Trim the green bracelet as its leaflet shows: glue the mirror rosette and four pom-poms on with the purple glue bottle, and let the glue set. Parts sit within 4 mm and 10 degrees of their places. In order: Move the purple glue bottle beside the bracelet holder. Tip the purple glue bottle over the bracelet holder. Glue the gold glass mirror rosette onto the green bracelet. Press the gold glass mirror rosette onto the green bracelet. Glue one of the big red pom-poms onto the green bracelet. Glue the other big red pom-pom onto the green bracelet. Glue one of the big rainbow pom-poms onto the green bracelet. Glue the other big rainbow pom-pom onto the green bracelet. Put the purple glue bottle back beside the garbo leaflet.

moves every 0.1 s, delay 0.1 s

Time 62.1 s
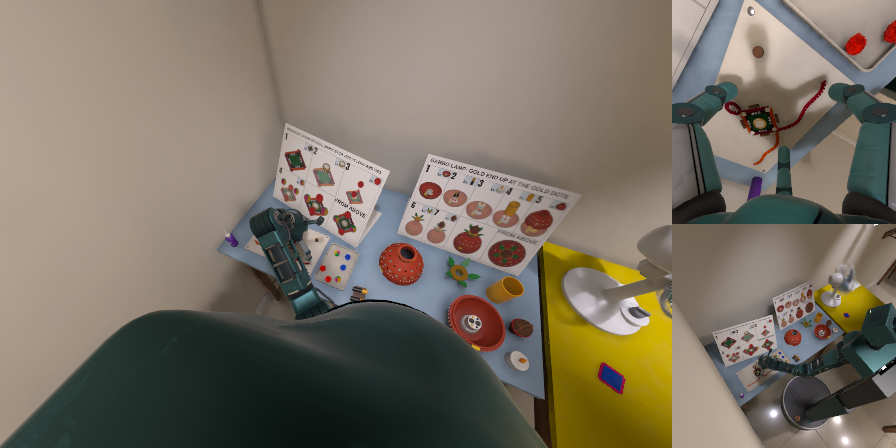C557 R466670340503600501464501407108t500435653i553530652m447530653e488641272

R505498495500503499500t500507500i489494500m510494500
R505498494500502500500t500508500i489494500m510494500
R506499494500502500500t500508500i489494500m510494500
R506500495500503500500t500509500i490494500m510494500
R506499495500503499500t500508500i490494500m510494500
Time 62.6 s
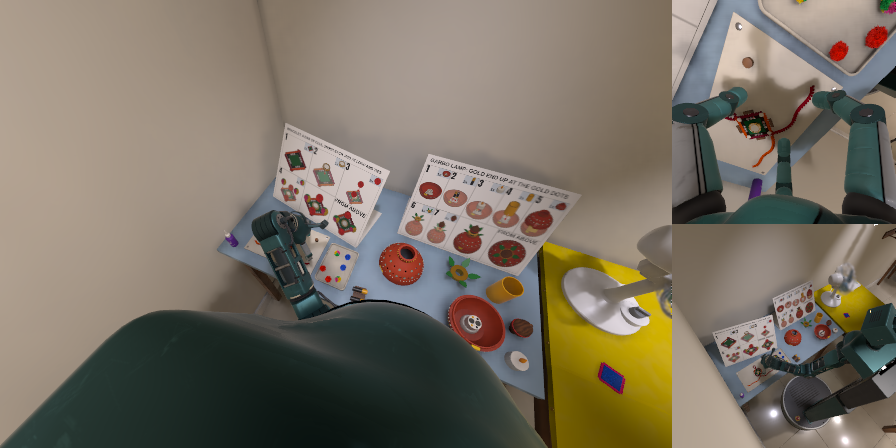C557 R469670338503600501459502409076t500447653i537521652m463522653e490642270

R506499495500503499500t500510500i490494500m510494500
R506500495500502500500t500512500i490494500m511494500
R506500495500502500500t500512500i490494500m511494500
R506500495500503500500t500513500i490494500m511494500
R506499495500503500500t500513500i494496500m509495500
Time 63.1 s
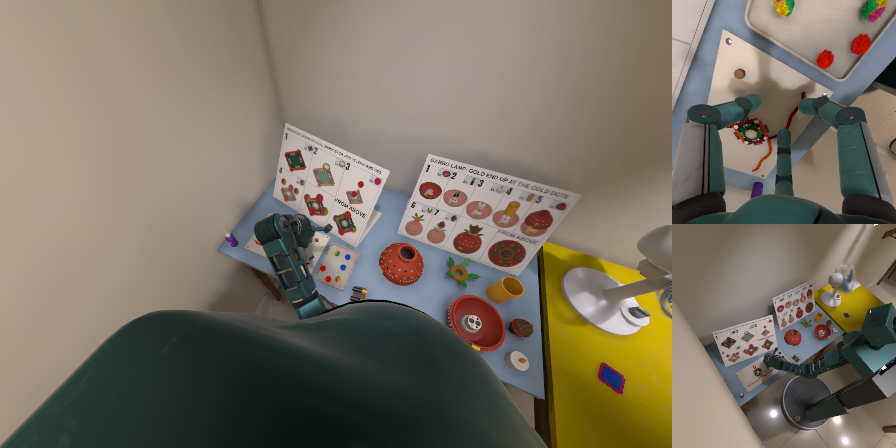C557 R472669335504600501456502410044t500463653i523513653m477514653e491643268

R507499495499502500500t500513500i495497500m505497500
R507499495499502500500t500513500i497498500m503498500
R506500495500502500500t500503499i494497498m506497498
R506500495500503500500t500502500i499499500m501499500
R507499495t500502500
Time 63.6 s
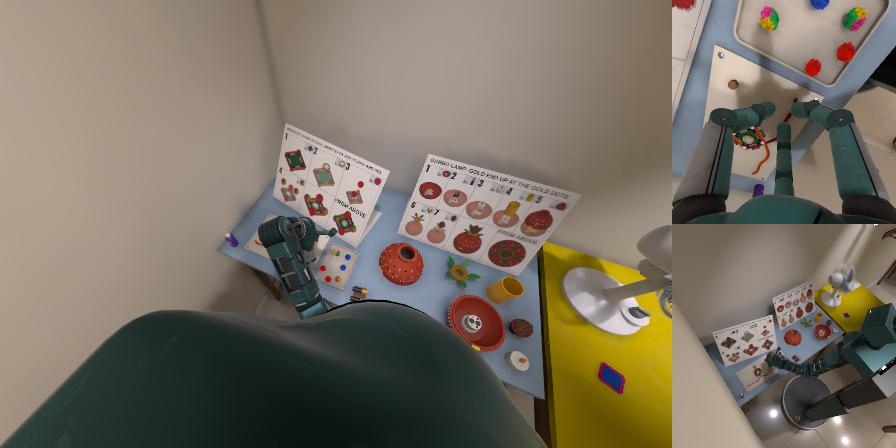C557 R476669332503600500452502412020t500478652i515509652m486508652e492644267

R507499495500502500500
R506499495500502500500
R506499495500503500500
R506499495500503501500
R507500495500502501500
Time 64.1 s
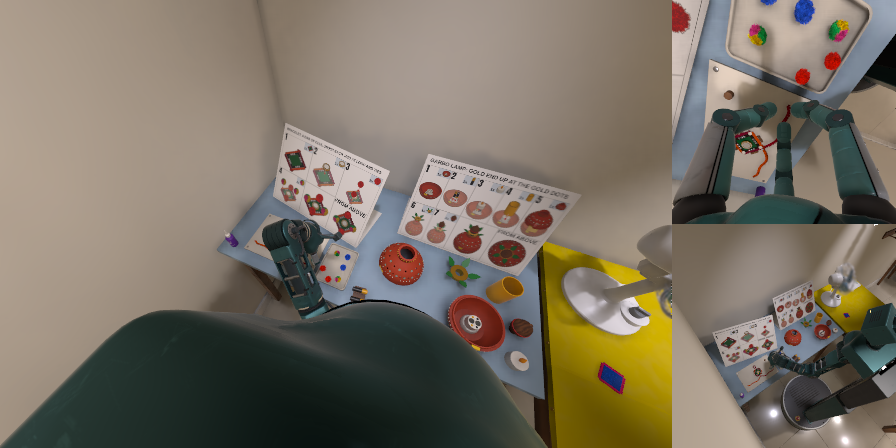C557 R479668329503600500447502415020t500481653i516509652m485509653e494645264

R507500496500502501500
R507499496
R506499496500502500500
R506500495500502500500
R507500495500502501500
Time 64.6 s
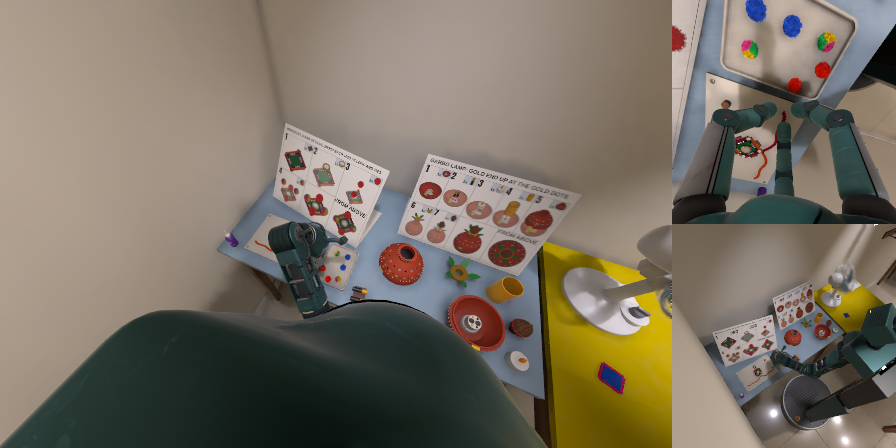C557 R483668327502600500444501417020t500481653i516509652m485509653e496645262

R507500495500502501500
R507500496500502500500
R506500496500502500500
R506500495500502501500
R506501495500502501500
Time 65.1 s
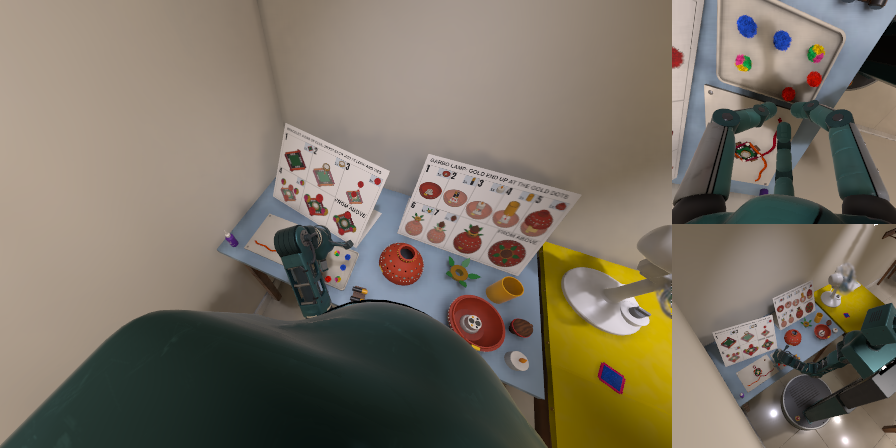C557 R486668325501600500442501419020t500481653i516509652m485509653e498646260

R506501496
R504500498500501500500
R502500499
hold
hold
hold
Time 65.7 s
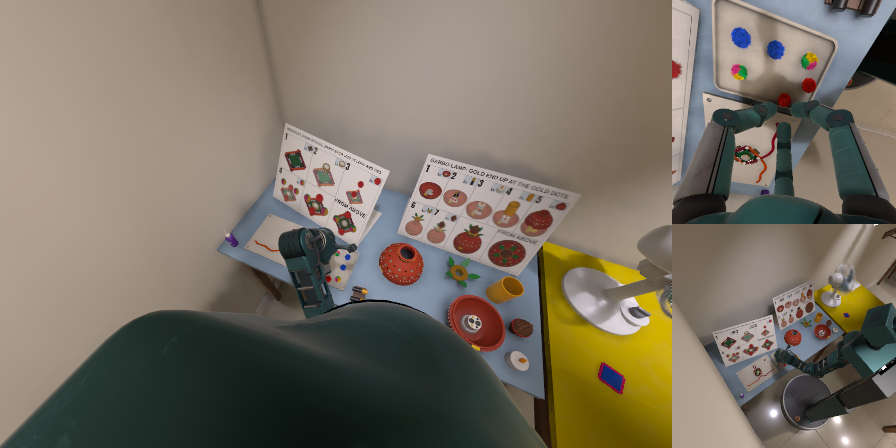C557 R488669324500600500440500420020t500481653i516509652m485509653e499646258

R500506500
R500513500
R500519499
R500520500
R500516500
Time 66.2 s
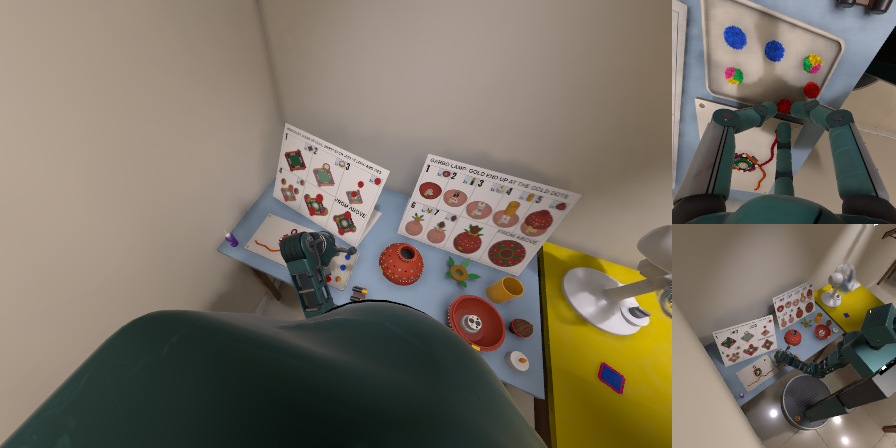C557 R488674323500600500440500420020t500481653i516509652m485509653e500647256

R500509500
hold
hold
Rt500503500i498499500m503498500
Rt500506500i496497500m505497500
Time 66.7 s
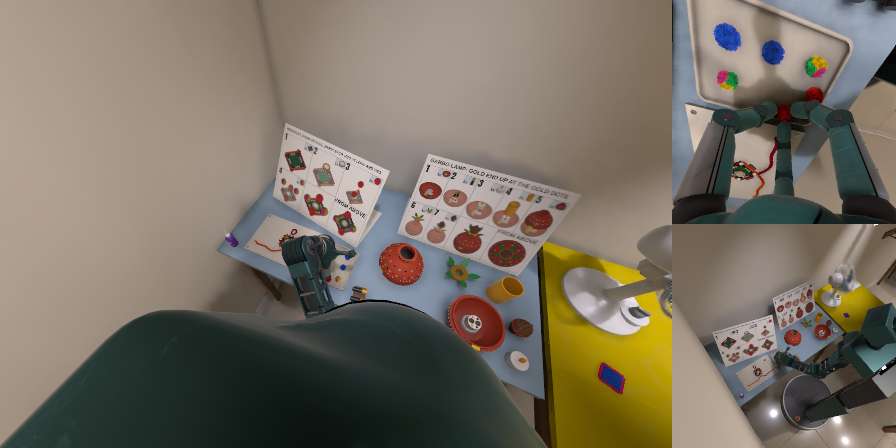C557 R488678323500600500440500420020t500481653i516509653m485509653e501647254

hold
Rt500506500i495497500m504497500
Rt500502499i498499499m503499499
Rt500503498i496498497m505497497
R500501500
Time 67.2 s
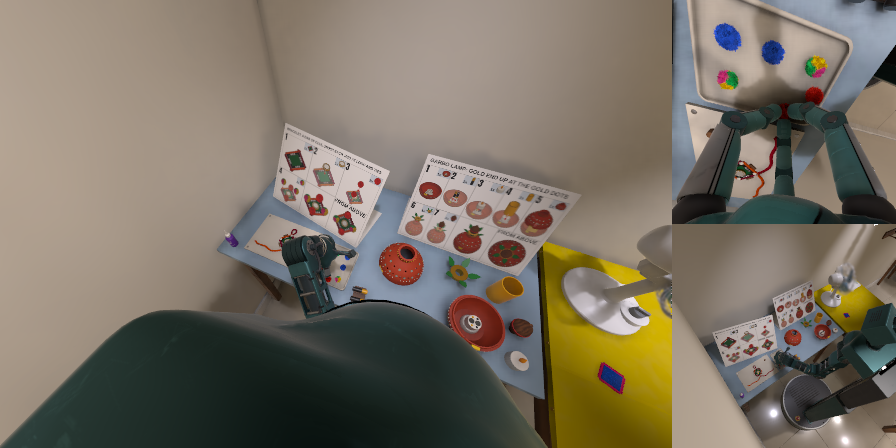C557 R488678323500600500440500420009t500487653i512507652m489506653e501647254

Rt500505499i494497498m505497498
hold
Rt500504498
Rt500504498
R500500500
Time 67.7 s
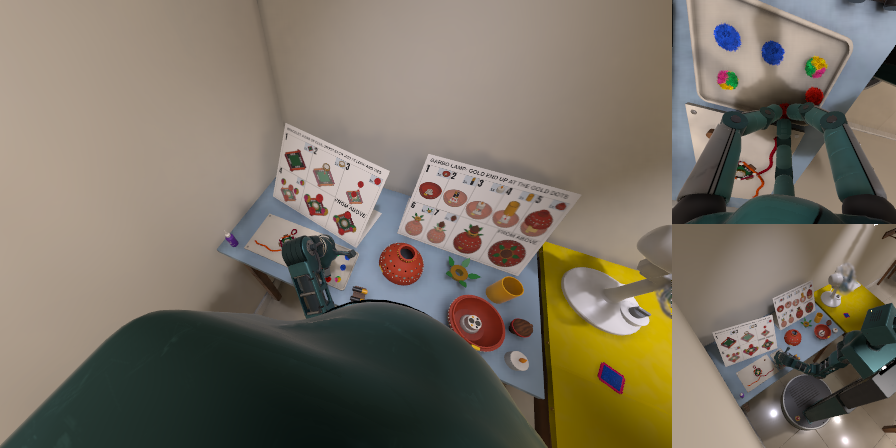C557 R488678324500600500440500420008t500488653i511507653m490506653e501647254

R499496501
R498491503500499500500
R492484510500496500500
R485481518501492500500
R475484530501487500500
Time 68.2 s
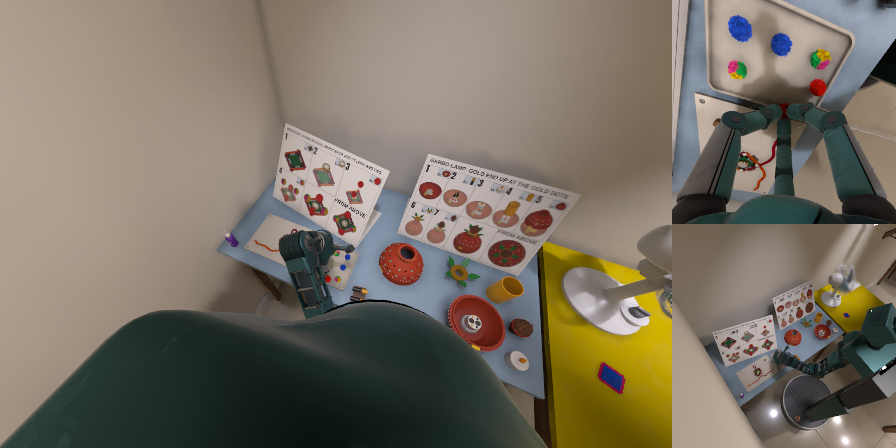C557 R484672328500600501445501416008t500488653i511507653m490506653e498646259

R467490538500483500500
R461494542500480499500
R459497542499480499500
R460498540499481500500
R464497535500483501500
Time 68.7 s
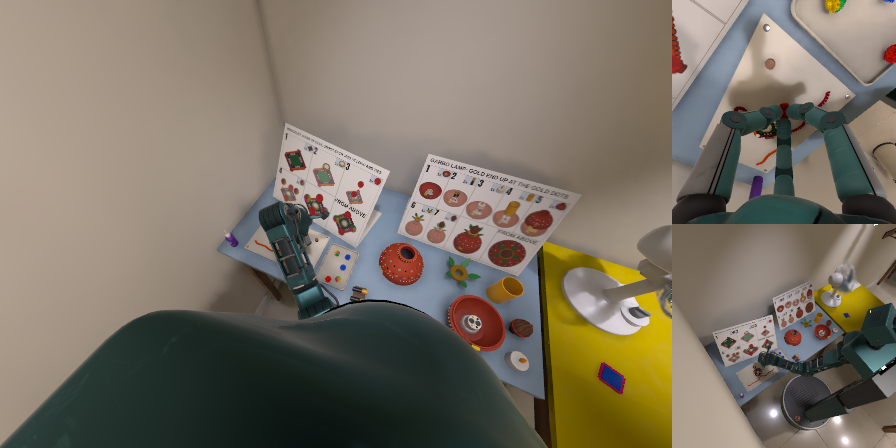C557 R467669346501600499472500404008t500488653i511507653m490506653e490641275

R474498525501487501500
R484499515501492501500
R493500507
hold
hold
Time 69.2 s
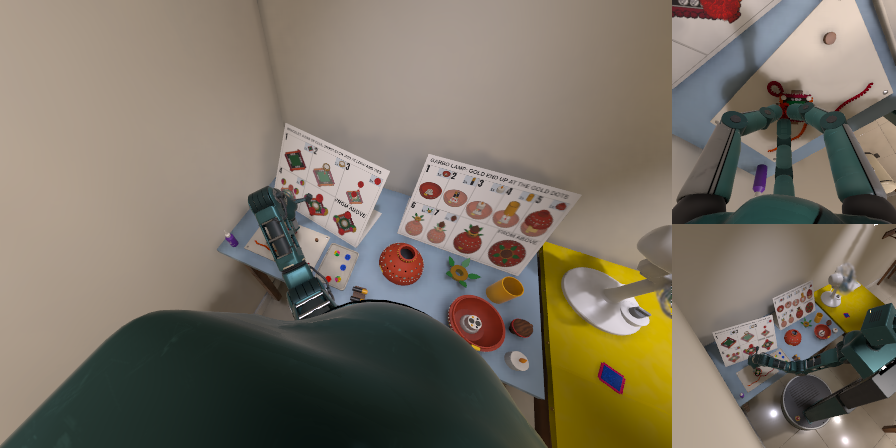C557 R457668356501600500489500401008t500488653i511507653m490506653e483634284

hold
R501505500
R501511500
R501517500
R501519500
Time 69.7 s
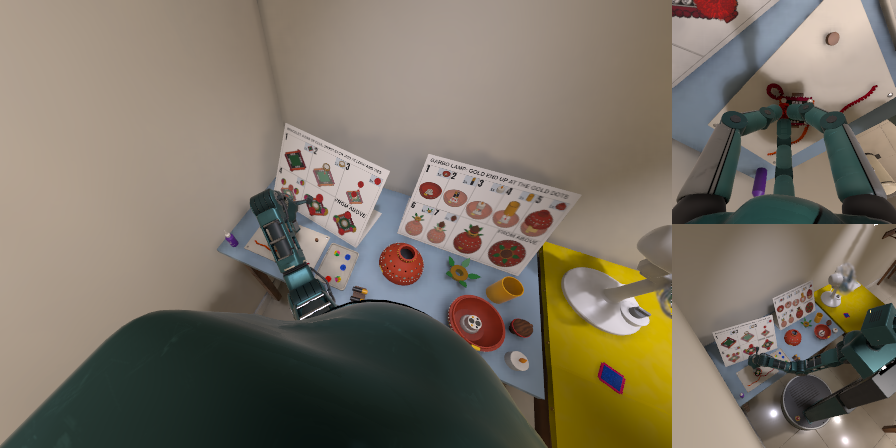C557 R457672356500600500489500401008t500488653i511507653m490506653e484635283

R501515500
R501509500t500503499i496498498m504498498
Rt500501499i499499499m501499499
Rt500499500i501500500m499500500
Rt500499500i501501500m499501500
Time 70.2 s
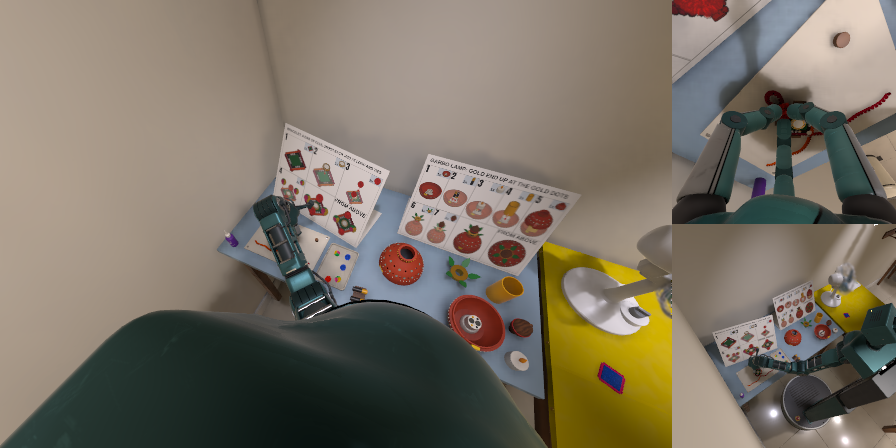C557 R458676356500600500489500401009t500487653i512507653m489506653e485636282

Rt500498500i502501500m498501500
Rt500497500i502501500m497501500
Rt500494500i505503500m494503500
Ri504502500m496502500
Rt500498500i502501500
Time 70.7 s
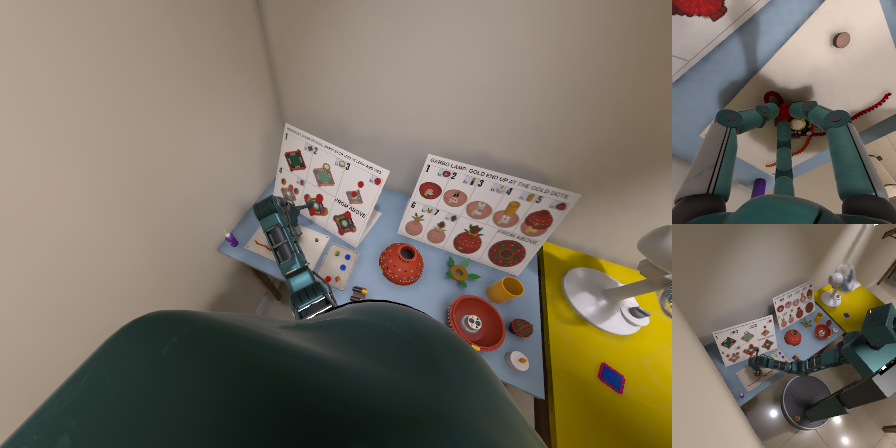C557 R458677356500600500489500401018t500483653i515509653m485508653e485636282

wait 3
R500495500
R502490498
R510482494501503500500
R520478488502506500500
R531480480502509500500
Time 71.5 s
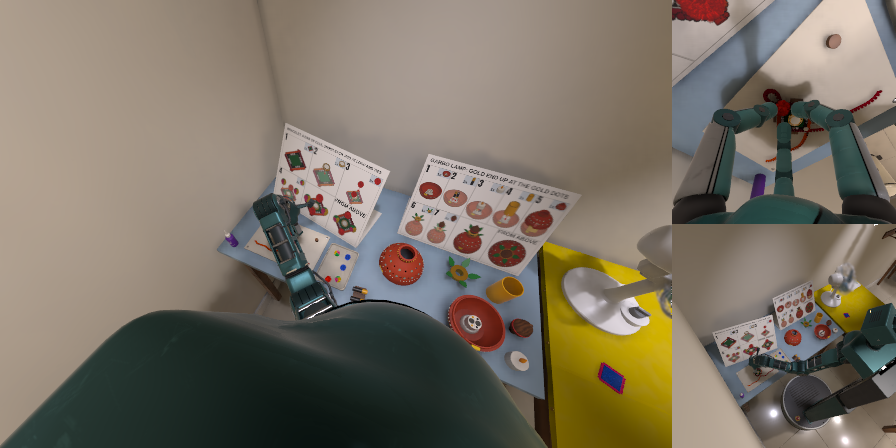C557 R460671354500600501486501401020t500482653i516509653m484509653e487637280

R539486470502512500500
R541491462501513501500
R540496457500512500500
R537500454499511500500
R533502452499511500500
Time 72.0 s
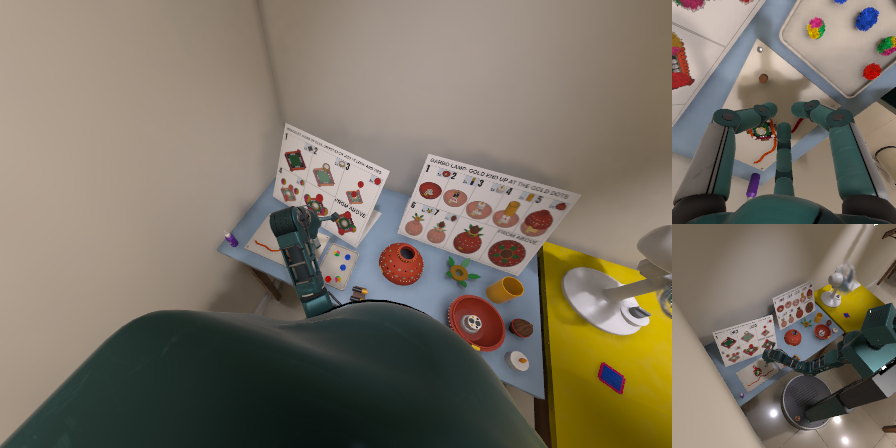C557 R480665337500600504466504406020t500482653i516509653m484509653e497645264

R528505452498510500500
R524507456496508499500
R517506468496506499500
R509504481
R504502492
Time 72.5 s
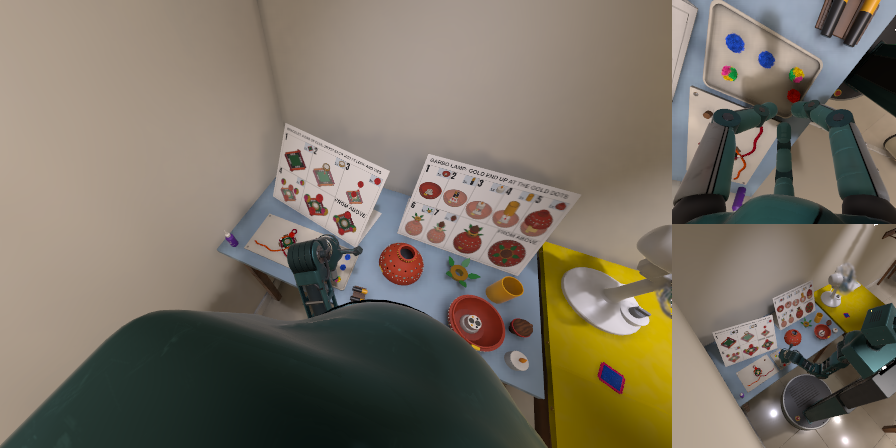C557 R492668316500600501452501412020t500482653i516509653m484509653e503648248

R501501497499501500500
hold
hold
R500507500
R500514500
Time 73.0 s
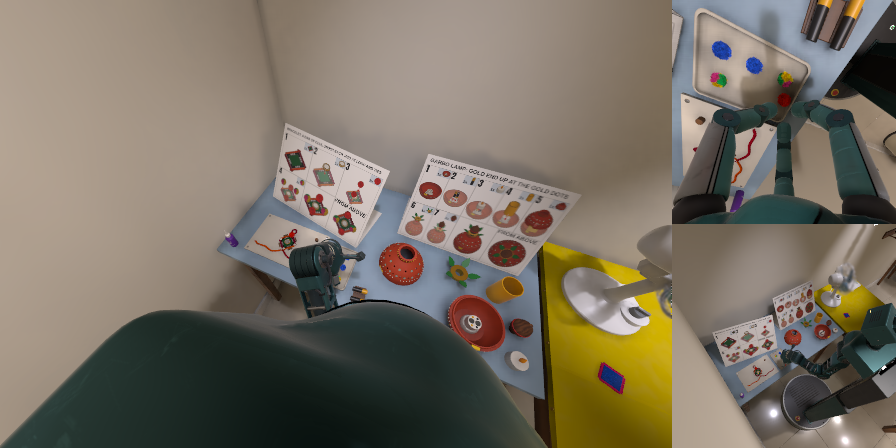C557 R493668314500600500452500413020t500482653i516509653m484509653e504648248

R500520500
R500521500
R500517500
R500510500500500499500
hold
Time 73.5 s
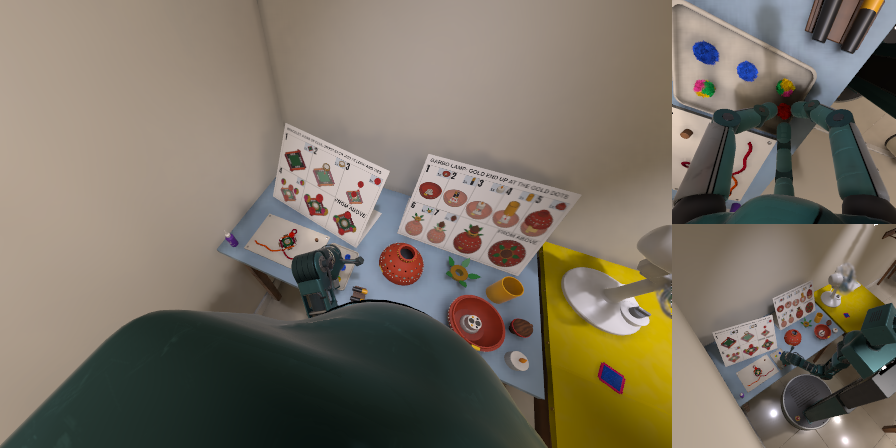C557 R493677314500600500452500413020t500482653i516509653m484509653e505648243

hold
hold
Rt500506500i496497500m505497500
hold
Rt500506500i495497500m505497500
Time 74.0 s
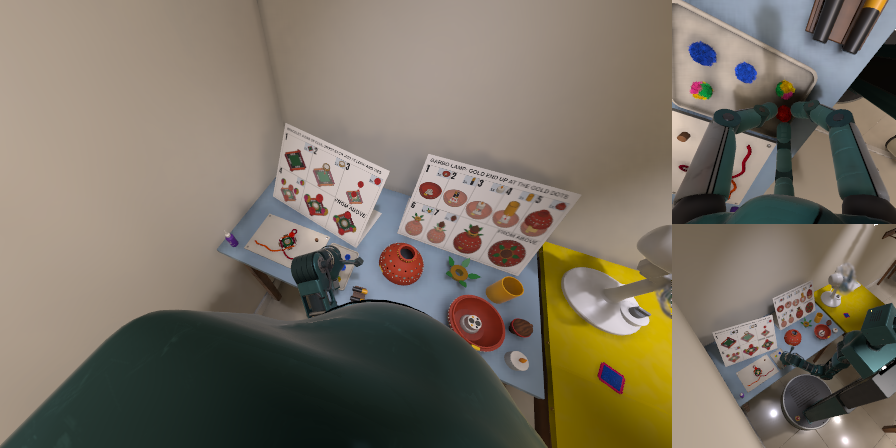C557 R493678314501600500451500413018t500483653i516509653m485509653e505648243

Ri495497500m504498500
Rt500503498i497498498m504497497
Ri496498497m505497496
Rt500503498m505497497
Rm504498498
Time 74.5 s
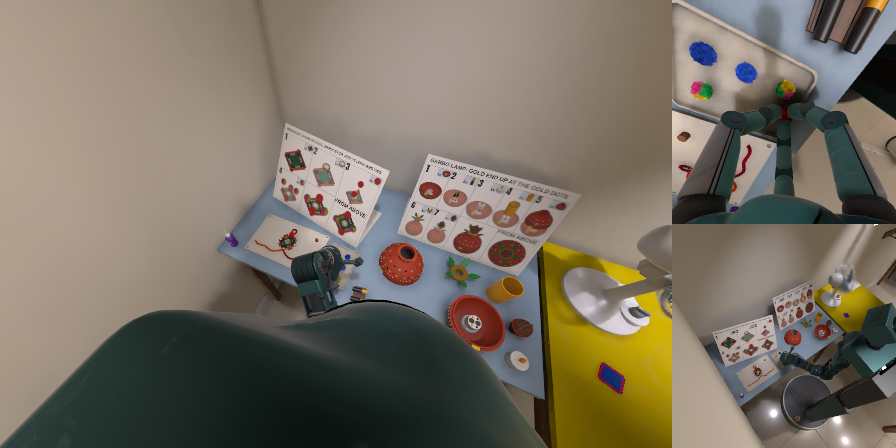C557 R493678314501600500452500413010t500488652i512507652m489506652e505648243

hold
hold
R499495501
R497489503500498501500
R488482511501494501500
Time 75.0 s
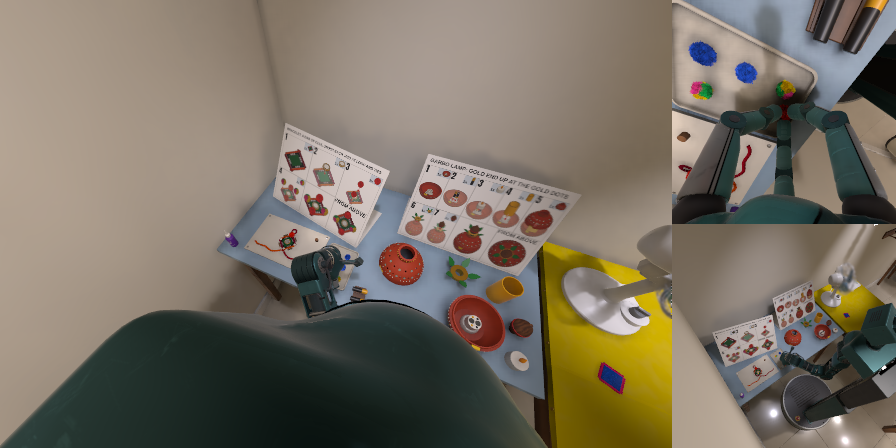C557 R492677314501600500452500412009t500488652i512507652m489506652e505648244

R478480519502490501500
R464482529502484501500
R455486535501479501500
R450489538500476500500
R448491537501476500500
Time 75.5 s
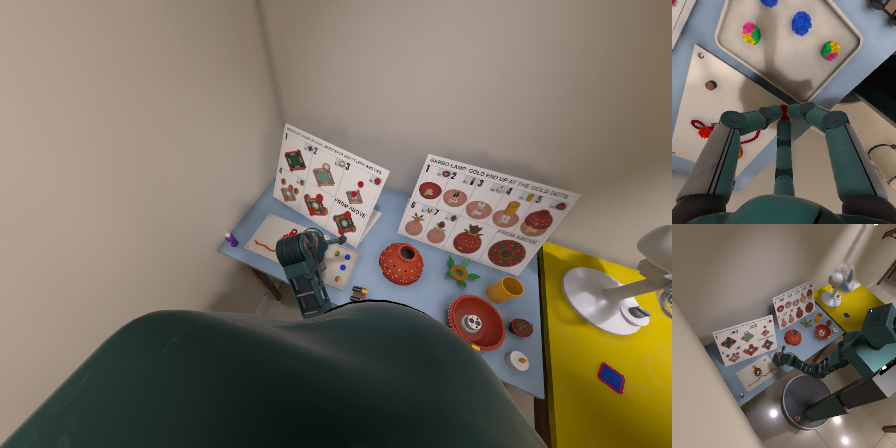C557 R479669326499600502473502404009t500488652i512507652m489506652e498647257

R449495534500477500500
R453500529500480500500
R465504520499485500500
R477505511499490500500
R490503505500495501500
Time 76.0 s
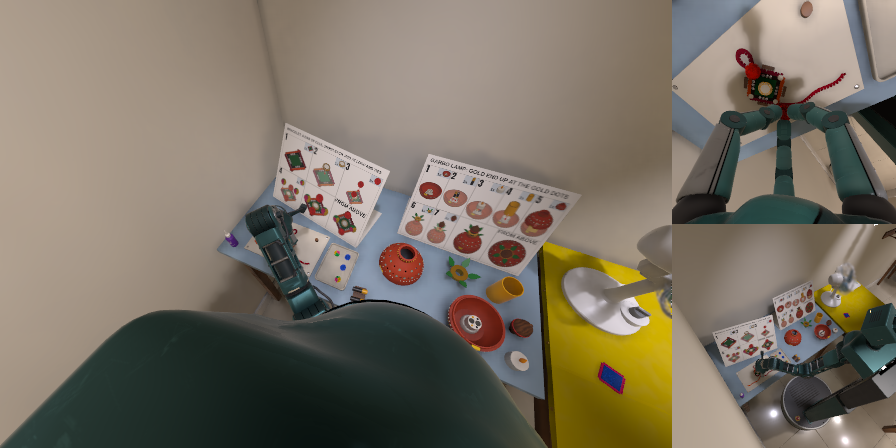C557 R454667342500600500510500401009t500488652i512507652m489506652e487640274

R497501501
hold
hold
R501506500500500500500
R501513500
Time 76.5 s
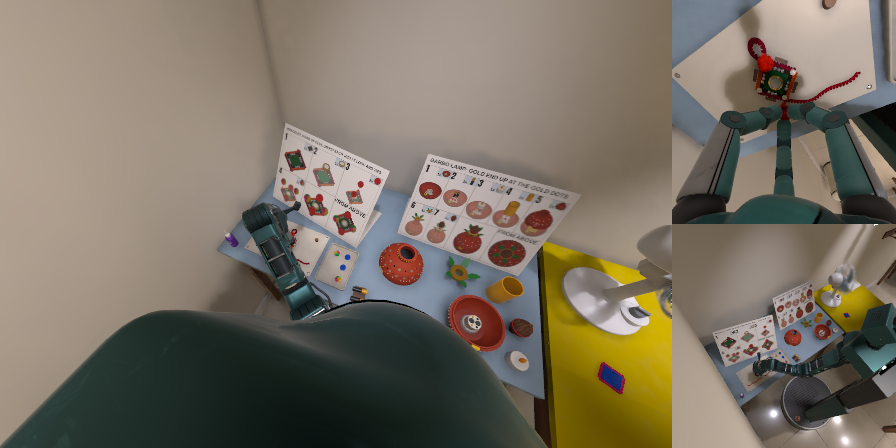C557 R451668343500600500515500401009t500488652i512507652m489506652e485639275

R501519499
R501521500
R500516500
R500509500t500502499i498498499m503498499
R500503500t500501500i499499500m501499500
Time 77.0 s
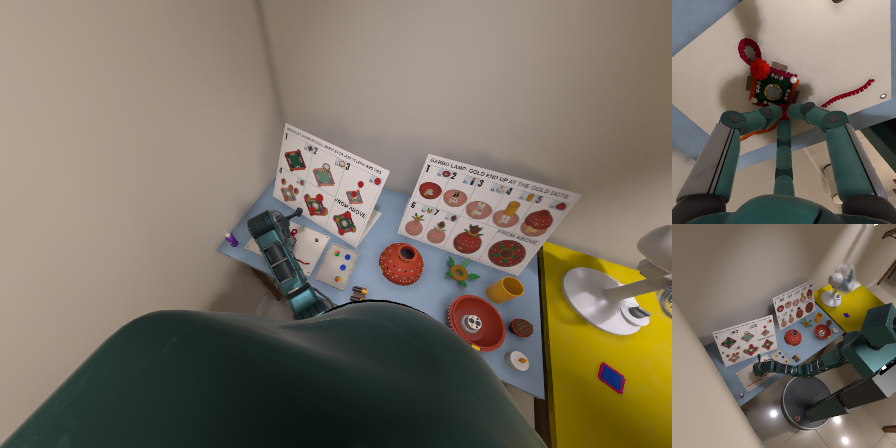C557 R452676343500600500515500401009t500488652i512507652m489506652e487641273

Rt500499500i501500500m499500500
Rt500498500i501501500m499501500
Rt500498500i502501500m498501500
Rt500497500i502501500m498501500
Rt500497500i503502500m497502500
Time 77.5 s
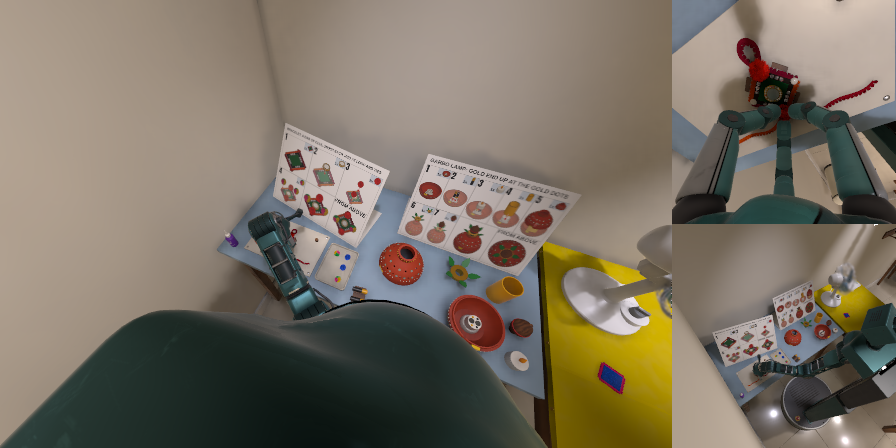C557 R452677343500600500515500401013t500486652i514508652m487507653e487641272

Ri502501500
Rt500498500
hold
hold
Rt500499500
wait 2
R501495500
R503489500499502500500
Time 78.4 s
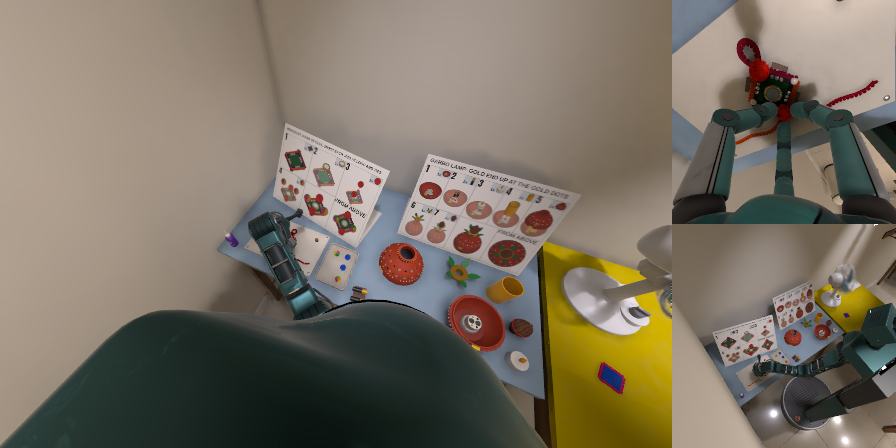C557 R452677343500600500515500401019t500482652i516509652m485509653e487641272

R510482502498508501500
R520479503497514501500
R532482503495521502500
R539487502494527502500
R544491500495530501500
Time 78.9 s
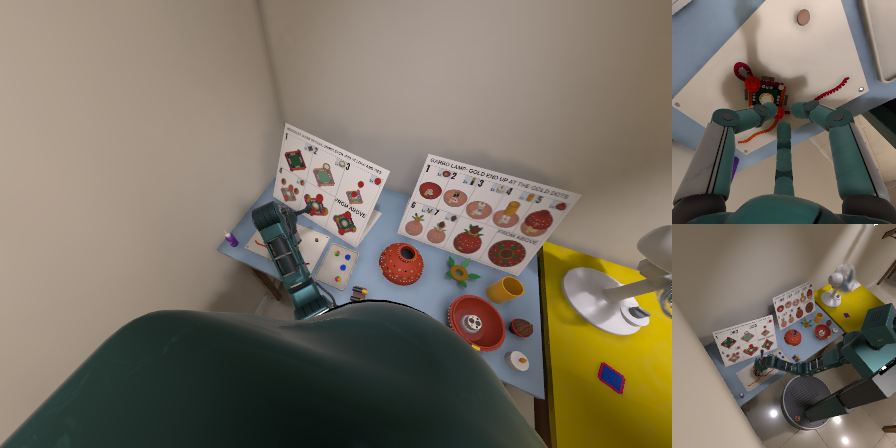C557 R460669344497600496496496400020t500482652i516509652m485509653e488640276

R545495498496530500500
R547498495499530499500
R549500493501530497500
R549503490503528495500
R547506488503525494500
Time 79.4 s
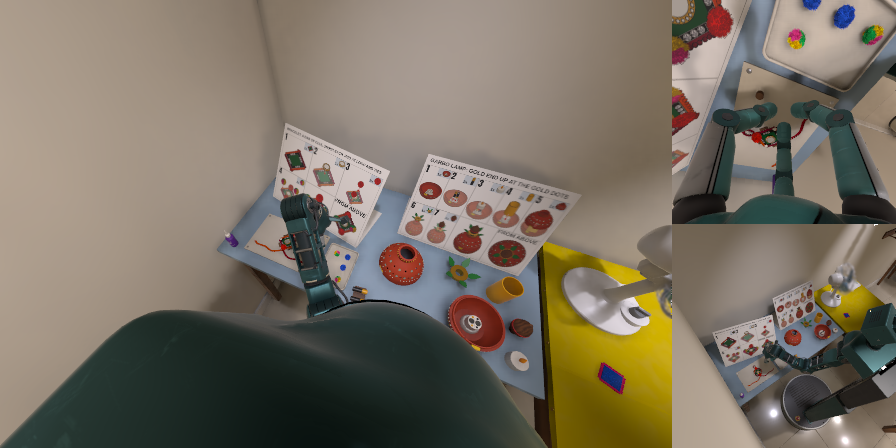C557 R484666342493600495444492418020t500482652i516509652m485509653e495641276

R536507490502519495500
R522506493501512496500
R510503496501505497500
hold
R500500500
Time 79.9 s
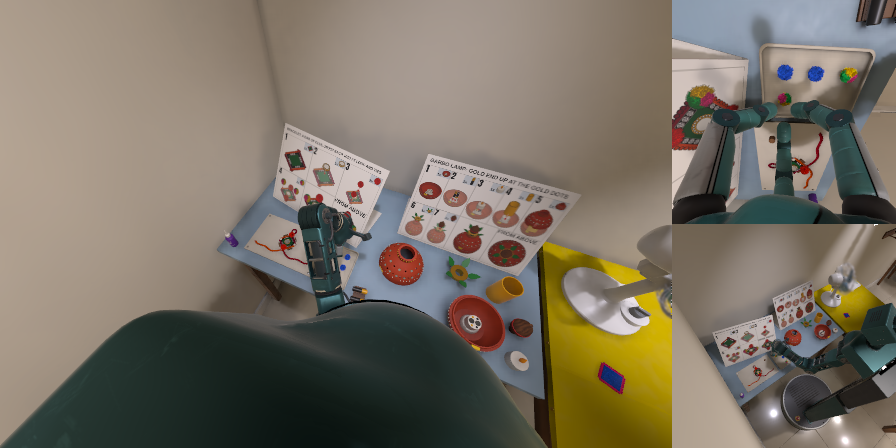C557 R500669338500600500422500438020t500482652i516509652m485509653e499643271

hold
R500501500
R500507500
R500514499499501500500
R500519499
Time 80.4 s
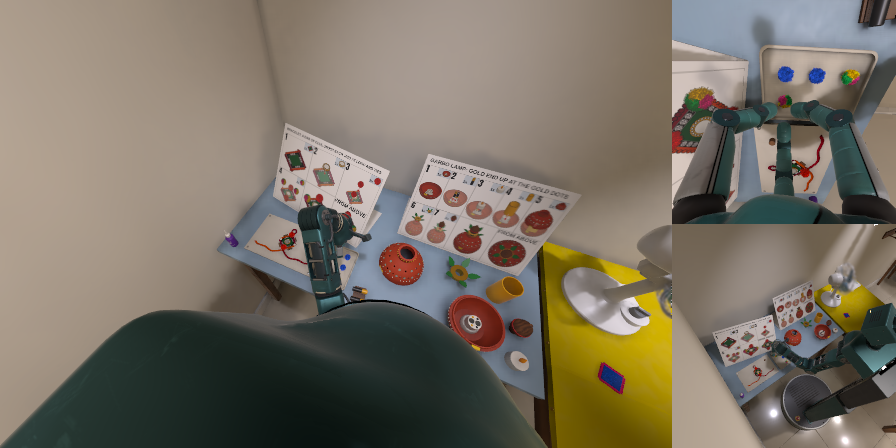C557 R500671338500600500422500438020t500482652i516509652m485509653e499644270

R500521499
R500516500
R500509500
hold
hold
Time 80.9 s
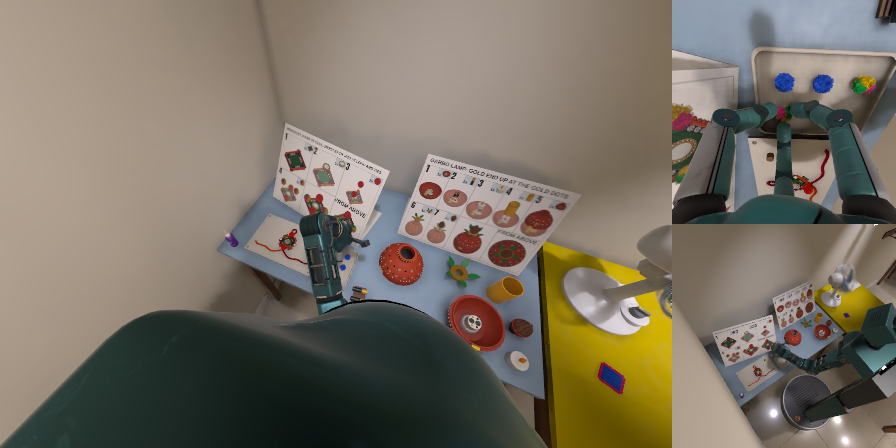C557 R500678338500600499421500438020t500482652i516509652m485509653e500644267

Rt500503500i498499500m503498500
R500500500t500505500i496498500m505497500
Rt500505500
Rt500505500i496498500m504497499
Rt500502499i497498499m504498498
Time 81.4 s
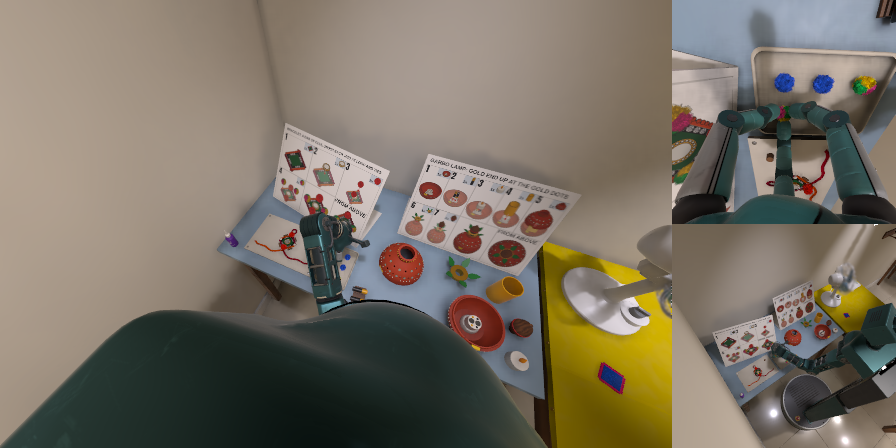C557 R500678338500600499421500438013t500486653i513508653m488507653e500645267

Rt500503498i496498497m505497497
hold
hold
hold
R500495500
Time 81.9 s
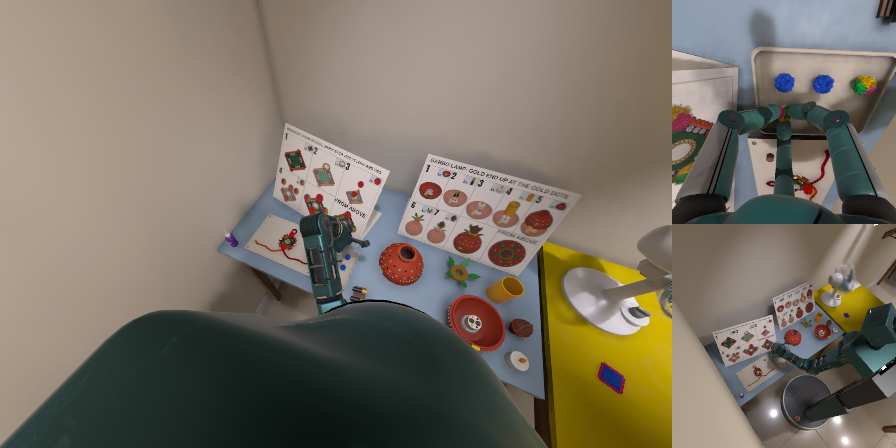C557 R500678338500600499421500438011t500486652i513507652m489507653e500645267

R498490501500499500500
R490484505501497500500
R480482510501495500500
R466482516500492500500
R455485518500490500500
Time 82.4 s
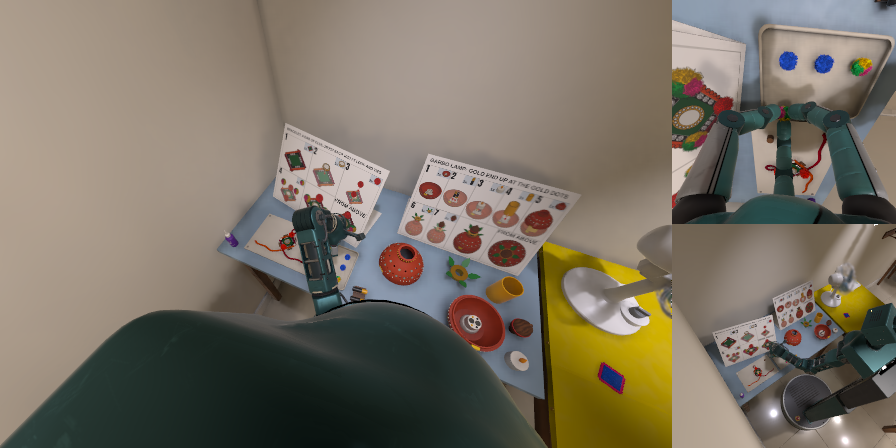C557 R492671342500600500426500433011t500486652i513507652m489506652e496642273

R448489519500489500500
R446491517500489501500
R445492516501488501500
R446493514501488501500
R448498511500489501500
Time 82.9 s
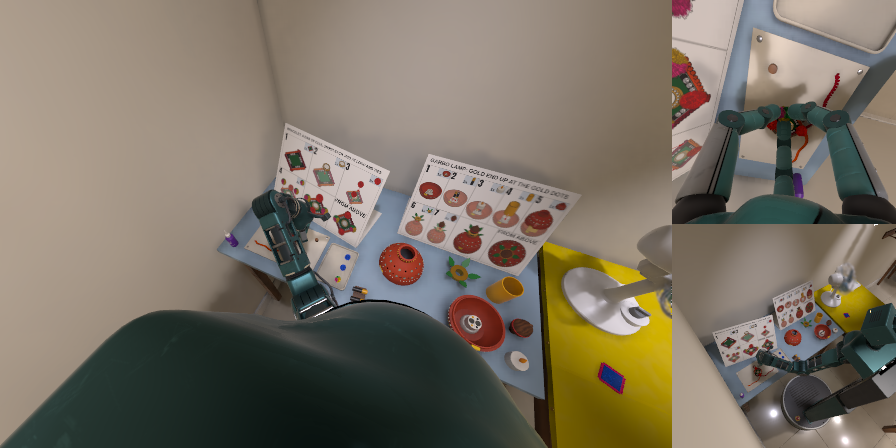C557 R464666350500600501442501419011t500486652i513507652m489506652e483635283

R453502507500490501500
R466505503500493500500
R480504501500496500500
R491502500500498501500
hold
